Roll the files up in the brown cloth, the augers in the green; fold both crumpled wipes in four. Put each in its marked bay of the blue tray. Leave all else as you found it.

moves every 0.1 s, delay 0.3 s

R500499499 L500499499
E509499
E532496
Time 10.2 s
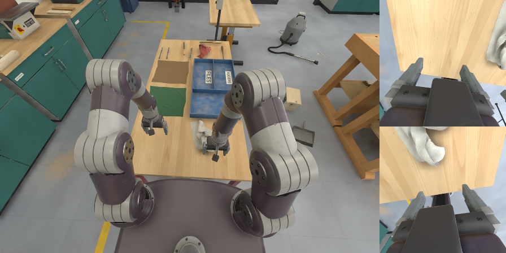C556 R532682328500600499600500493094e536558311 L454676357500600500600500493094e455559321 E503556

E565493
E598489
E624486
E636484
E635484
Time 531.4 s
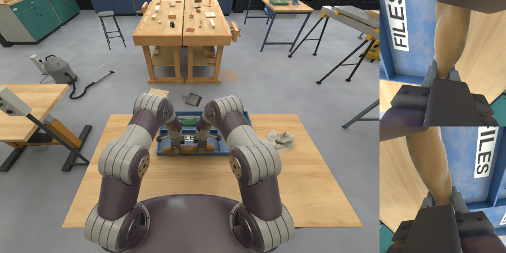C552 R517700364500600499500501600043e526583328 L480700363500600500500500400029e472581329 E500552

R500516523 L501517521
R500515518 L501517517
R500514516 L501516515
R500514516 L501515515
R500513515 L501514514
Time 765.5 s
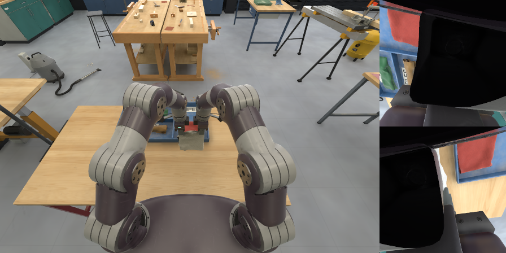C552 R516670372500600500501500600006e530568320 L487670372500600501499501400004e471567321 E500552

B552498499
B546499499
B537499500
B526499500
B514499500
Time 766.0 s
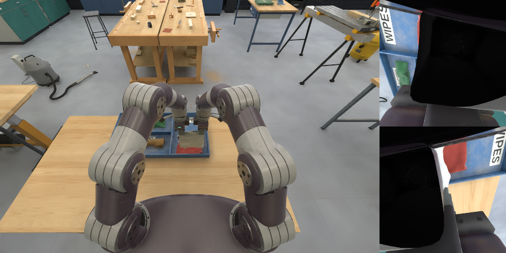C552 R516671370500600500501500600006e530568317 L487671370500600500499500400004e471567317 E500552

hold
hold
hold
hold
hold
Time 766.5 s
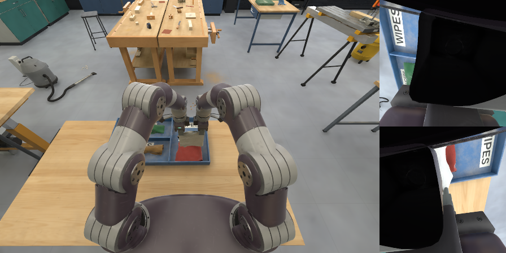C552 R516670370500600500501500600006e530567319 L487670370500600500499500400004e471566320 E500552

hold
hold
hold
L500499498500500500500
R500499499
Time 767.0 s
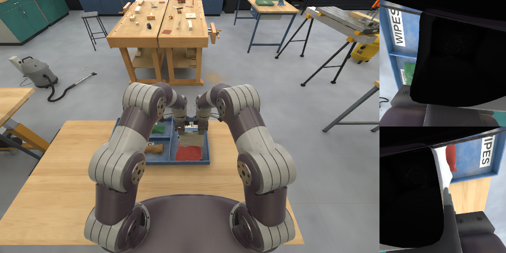C552 R516671370500600500501500600006e530568320 L487671371500600500499500400004e472567321 E500552

hold
hold
hold
hold
hold
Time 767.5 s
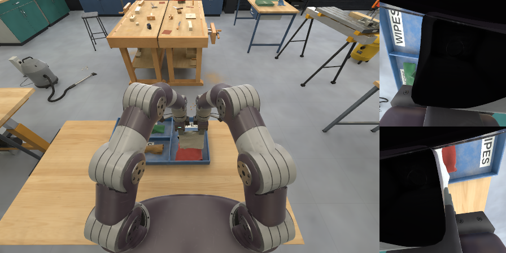C552 R516670371500600500501500600006e530568320 L487671371500600500499500400004e472567321 E500552

hold
hold
hold
hold
hold
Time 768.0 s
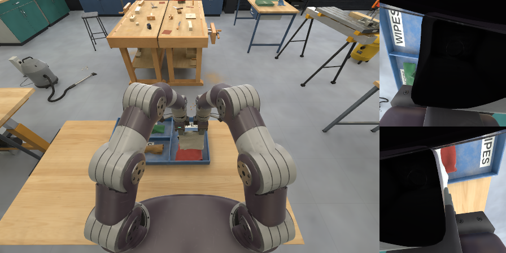C552 R516670370500600500502500600006e530568320 L487671371500600500499500400004e472567321 E500552

hold
hold
hold
hold
hold
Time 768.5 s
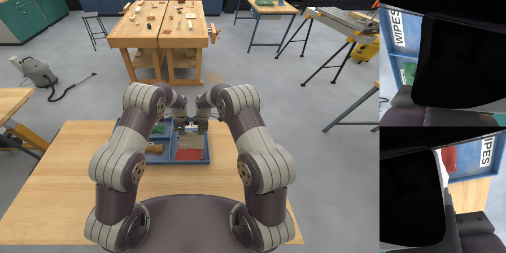C552 R516670370500600500502500600006e530568320 L487671371500600500499500400004e472567321 E500552

hold
hold
hold
hold
hold
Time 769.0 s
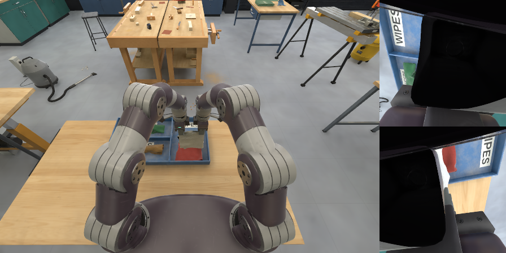C552 R516670370500600500502500600006e530568320 L487671371500600500499500400004e472567321 E500552

hold
hold
hold
hold
hold
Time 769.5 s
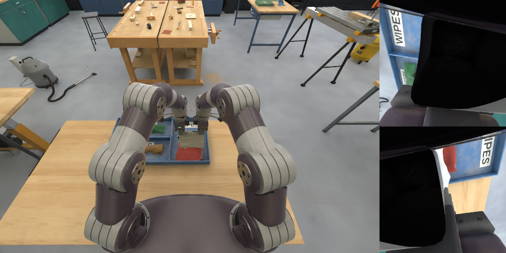C552 R516670370500600500502500600006e530568320 L487671371500600500499500400004e472567321 E500552

hold
hold
hold
hold
hold
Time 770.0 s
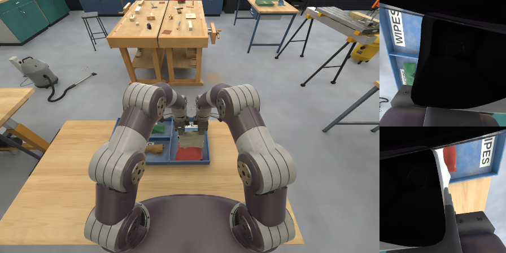C552 R516670370500600500502500600006e530568320 L487671371500600500499500400004e472567321 E500552

hold
hold
hold
hold
hold
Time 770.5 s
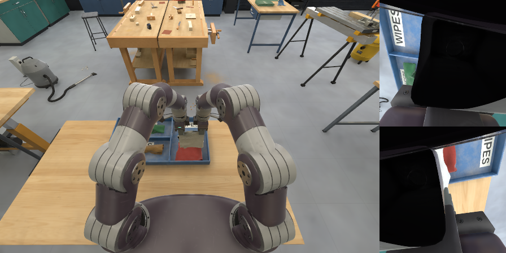C552 R516670370500600500502500600006e530568320 L487671371500600500499500400004e472567321 E500552

hold
hold
hold
R500499505502500500500 L499499505502500500500
R500499512504500500500 L499499512504500500500
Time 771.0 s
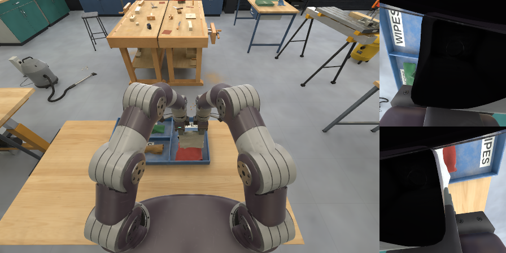C552 R516670370500600500502500600006e530568320 L487671371500600500499500400004e472567321 E500552

R500500520506499500500 L499499520506500500500
R500500525508499500500 L499500525508500501500
R500499528509500500500 L499500528509500501500
R500499528509500500500 L499500528509499500500
R500500528510500500500 L499500528510499500500
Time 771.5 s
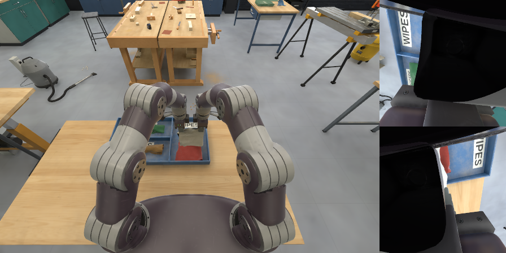C552 R516671377500600506501494600006e530569321 L487671378501600506499506400004e471568322 E500552

R499502528510500500500 L499502528510500500500
R499503528510500500500 L499503528510500500500
R500503528511500500500 L499504528510500500500
R500503528511500500500 L499503528510500500500
R500504527510500500500 L499503528511500500500
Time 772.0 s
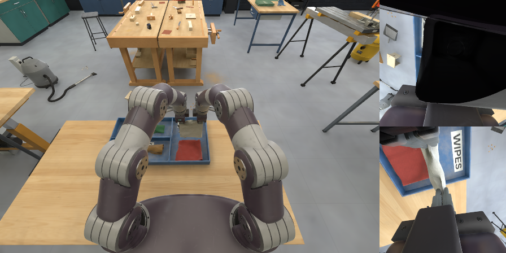C552 R516672393500597523501477597006e530574325 L487672393500597523499523403004e471573326 E500552

R500504527510500500500 L499505527511500500500
R500506527511500500500 L499507527511500500500
R500508526511500500500 L500509526511500500500
R500510524511500500500 L500511525511500500500
R500513521510500500500 L500513521510499500500
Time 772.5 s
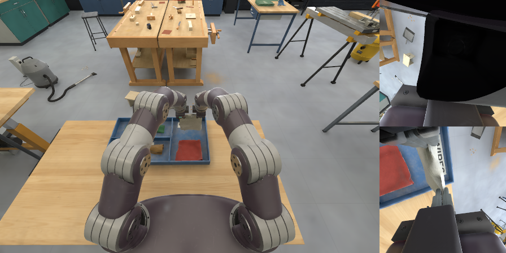C552 R516675408500592540501460592006e529582329 L486675408501592540499540408004e472580330 E500552

R500516517508500500500 L499515517508499500500
R500514512506500500500 L499515512506500500500
R500511507504500500500 L500512507504500500500
R500506502 L500506502
hold
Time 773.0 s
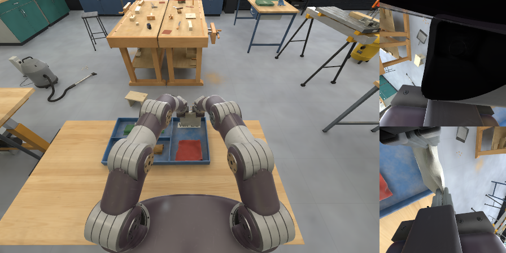C552 R516682420500585553501447584006e529593332 L486682420501584554500554416004e472592333 E500552

R500499498501500500500
hold
hold
hold
hold
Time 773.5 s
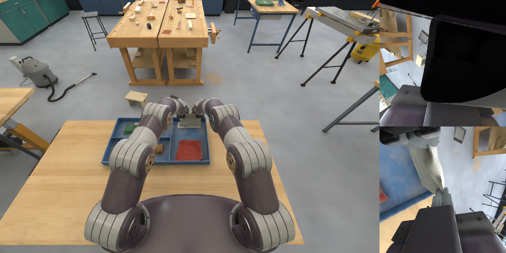C552 R516685421500583556501444583006e529597333 L486685422501583556500556417004e472596334 E500552

hold
hold
hold
hold
hold
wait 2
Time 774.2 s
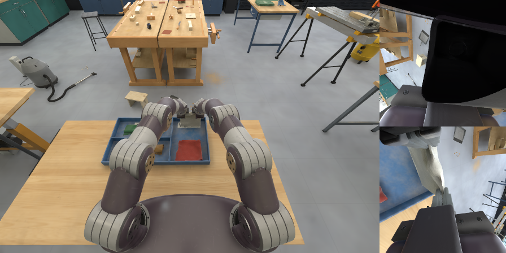C552 R516685421500583556501444583006e529597333 L486685422501583556500556417004e472596334 E500552

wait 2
R500498501501500500500 L499499502501500500500
R500498505502500500500 L499498505502500501500
R500498509503500499500 L499498509503500501500
R499498511504500499500 L499498510504500500500
R499501506503500500500 L498501506
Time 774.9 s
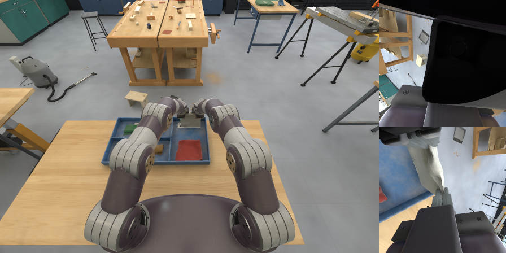C552 R516685422500583556501444583006e529598333 L486685422501583556500556417004e472596334 E500552

R499504500 L499504500502500500500
R500505494 L500505494
R500505488 L500505489500500500500
R500504486 L500504486
R500504486 L499504485499500500500
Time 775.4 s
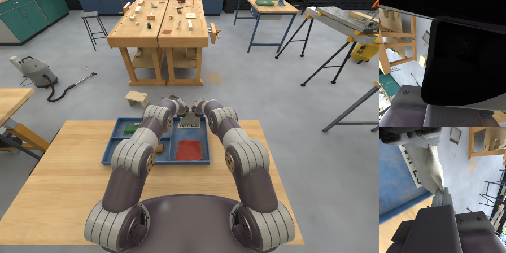C552 R515685426500580560500440580006e528602334 L486685426500580560499560420004e472600335 E500552

R501505487499500500500 L499505487
R500507489 L500507489499500500500
R500509492499500500500 L500509492
R501511494499500500500 L499511494
R501512495 L499512494499500500500
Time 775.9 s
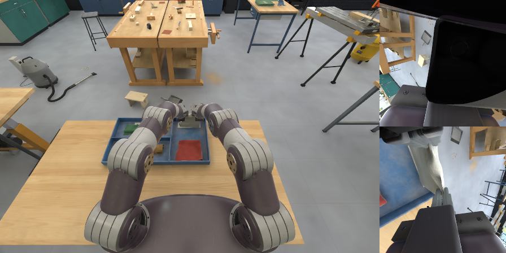C552 R515689420500580559500441580006e528601331 L486689420501581559499559419004e472599333 E500552

R500511495499500500500 L500512494
R500509495 L500509495
R501507496 L500506497500500501500
hold
L500500498
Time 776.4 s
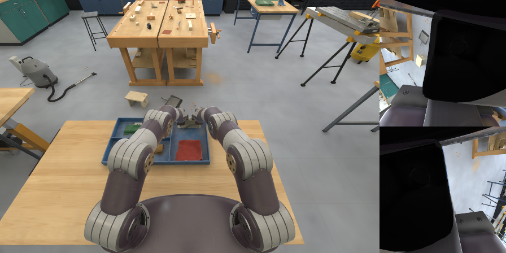C552 R515694417500581558500442581006e528604331 L486694417501582558499558418004e472603332 E500552

hold
hold
R500494500 L499494500
R500488501 L499489501
R500482502501501500500 L500482502
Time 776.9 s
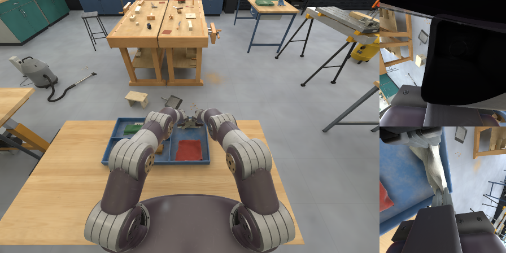C552 R515697417500582558500442582006e528606331 L486697417500582558499558418004e472605332 E500552

R500479503 L500478503501500500500
R500476503501500500500 L500476503
R501476504 L499476503501500500500
R501476505502500499500 L500476505502500500500
R500476507503500499500 L500477506502500500500
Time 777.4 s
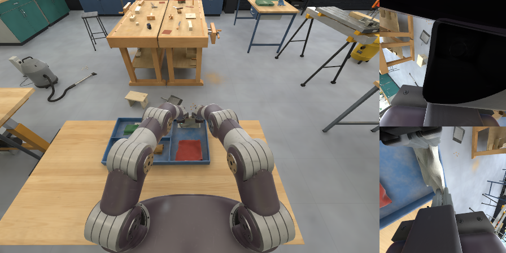C552 R515689418500581558501442581006e528601331 L486689419501581558499558419004e472599332 E500552

R500477507503500500500 L500476507503500500500
R500478508503500500500 L499478508503500500500
R500481511504500500500 L500481512504500500500
R500486515505500500500 L500486515505499500500
R500491519507500500500 L500491519507499500500
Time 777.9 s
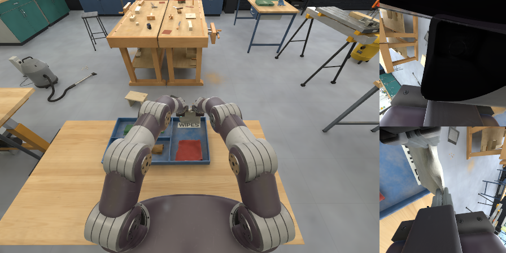C552 R515677422500579561501439579006e529593330 L486677422501579561499561421004e472591331 E500552

R500495522507500500500 L499495522507500500500
R500498523508500500500 L499498523508500500500
R500499522508500500500 L500500522508500500500
R500501517507500500500 L500501517507500500500
R500501512506500500500 L500501512505500500500
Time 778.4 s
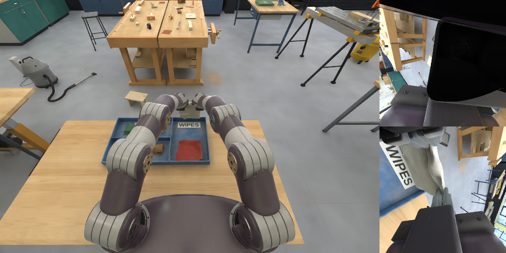C552 R515672431500573568500432573006e529596332 L486672431501573568500568427004e471594333 E500552

R501500505 L500501505503500500500
R501499500
hold
hold
hold
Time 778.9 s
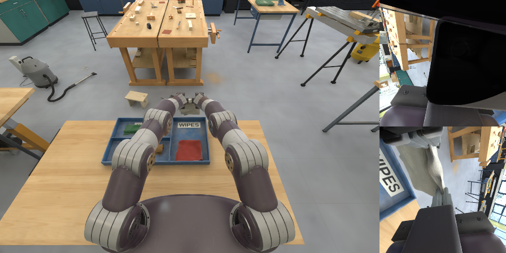C552 R515673440500566575500425566006e529606334 L486673440501566575500575434004e471604335 E500552

hold
hold
R501499497 L500499497
hold
hold
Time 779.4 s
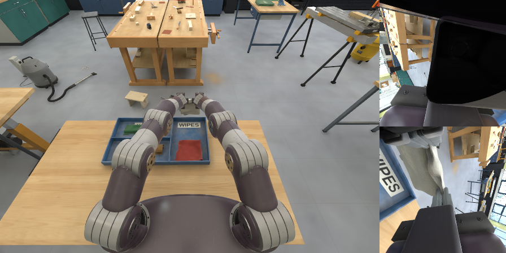C552 R515673440500566575500425566006e529606334 L486673440501566575500575434004e471604335 E500552

hold
R500499498
L499499498
hold
hold
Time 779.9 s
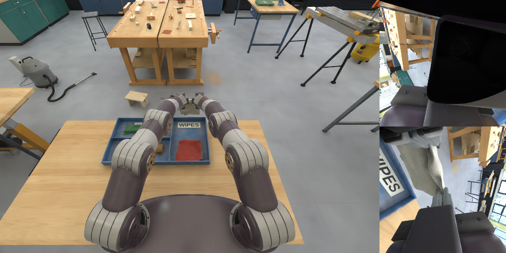C552 R516673440500566576500424566006e529606334 L486673440501566575500575434004e471604335 E500552

hold
hold
hold
hold
hold
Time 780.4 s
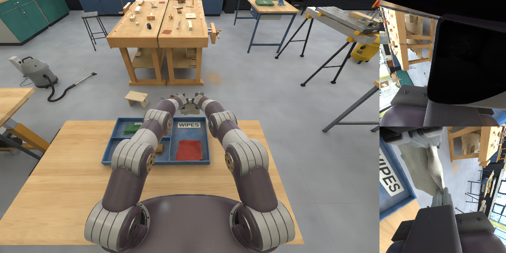C552 R516673440500566575500425566006e529606334 L486673440501566575500575434004e471604335 E500552

hold
hold
hold
hold
hold
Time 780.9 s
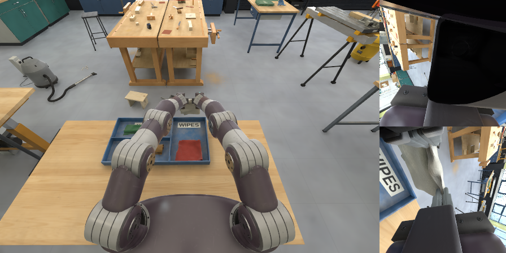C552 R516673440500566575500425566006e529606334 L486673440501566575500575434004e471604335 E500552

hold
hold
hold
hold
hold
hold
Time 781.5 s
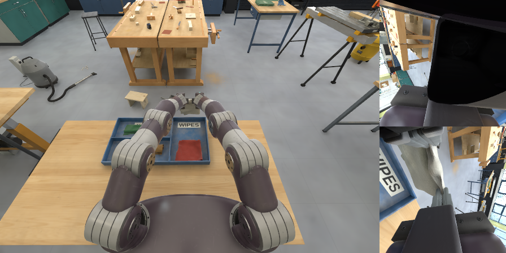C552 R516673440500566575500425566006e529606334 L486673440501566575500575434004e471604335 E500552

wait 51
R500502498 L500502498
R500506498 L500507498
R500511499 L500511498
R500514499 L499514498
R501515496499500500500 L499515496
R500513493 L500514493499500501500
R500513489498500500500 L500513489497500500500
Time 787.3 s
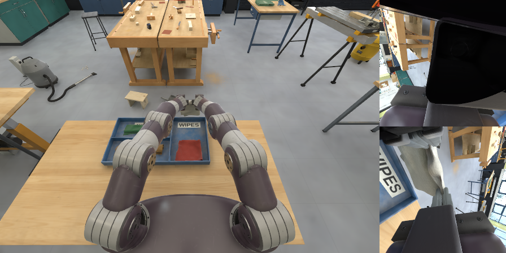C552 R515677440500566575500425566006e529609334 L486677440501566575500575434004e471607335 E500552

R500512486496500500500 L499511486496500500500
R500510485496500500500 L499510485496500500500
R501510484496500500500 L500511484495500500500
R501510484495500500500 L500510484495500500500
R500511484495500500500 L499510484496500501500
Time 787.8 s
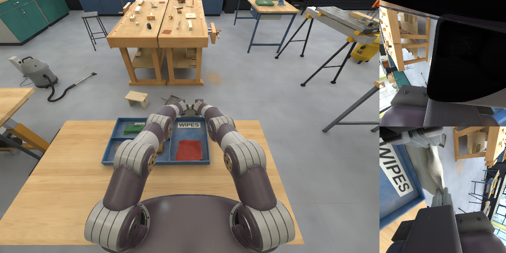C552 R515685436500569572500428569006e529612334 L486684436501569572499572431004e471611335 E500552

R500510484496500500500 L499511484496500501500
R500509484496500500500 L499510483496500500500
R500509483496500499500 L499509483496500500500
R500509483496501499500 L499509484496500500500
R501510483496501500500 L499510483496500500500
